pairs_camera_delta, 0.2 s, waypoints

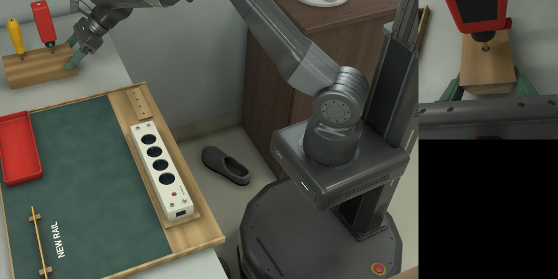R -419 -237 1459, -71 65 25, -37 -66 65, 70. Camera 910, 0 -71 -71

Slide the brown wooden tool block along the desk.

position x=+45 y=+8 z=-11 rotation rx=-0.1 ry=-0.4 rz=-0.5 grip=-10
